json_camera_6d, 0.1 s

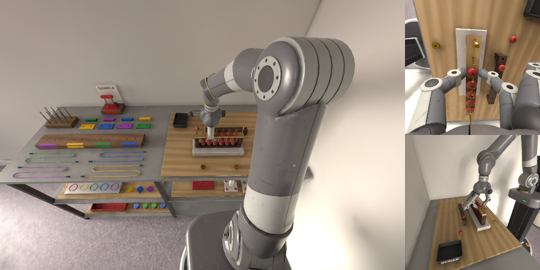R 38 -14 823, 0 61 79, -1 -79 61, 24, tips 0 -25 176, 30 119 162, 0 23 178, -30 123 159. Base. Camera 773, 0 -65 -76
{"arm": {"position": [0.038, -0.014, 0.823], "rotation": [-1.000, 0.009, -0.011, -0.014, -0.793, 0.609], "gripper": 0.024, "thumb": [0.000, -0.025, 0.176], "index": [0.030, 0.119, 0.162], "middle": [0.000, 0.023, 0.178], "ring": [-0.030, 0.123, 0.159]}, "base": [0.000, 0.000, 0.000]}

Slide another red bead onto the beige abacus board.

{"arm": {"position": [0.038, -0.018, 0.818], "rotation": [-1.000, 0.009, -0.011, -0.014, -0.793, 0.608], "gripper": 0.007, "thumb": [0.000, -0.018, 0.174], "index": [0.030, 0.116, 0.164], "middle": [0.000, 0.012, 0.174], "ring": [-0.030, 0.117, 0.163]}, "base": [0.000, 0.000, 0.000]}
